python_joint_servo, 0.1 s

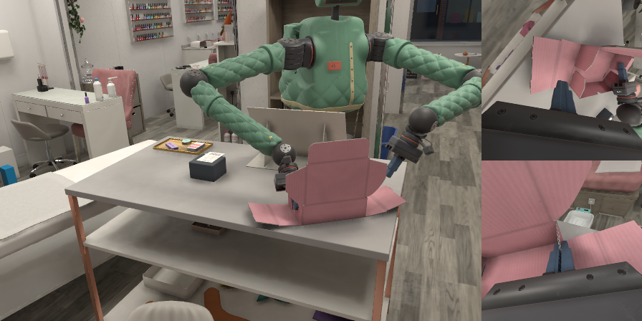R joints 76 70 -104 106 12 -39 88, 829 -504 51, 82 -7 -57, -9 -100 0, 2. L joints 78 18 -89 84 95 -60 55, 821 -166 113, -5 -50 -86, -9 -86 50, 0. Torso joints 723. Base. Camera 1911 -951 671, -91 22 -36, 25 97 -4
right.servo_j([1.325, 1.229, -1.813, 1.845, 0.209, -0.680, 1.528])
right.gripper.move(0.002)
left.servo_j([1.355, 0.322, -1.548, 1.461, 1.659, -1.046, 0.956])
left.gripper.move(0.000)
torso.move(0.723)
base.move(0.000, 0.000, 0.000)

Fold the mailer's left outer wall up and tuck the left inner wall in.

right.servo_j([1.289, 1.223, -1.797, 1.835, 0.126, -0.679, 1.595])
right.gripper.move(0.000)
left.servo_j([1.245, 0.408, -1.456, 1.466, 1.744, -0.969, 0.790])
torso.move(0.722)
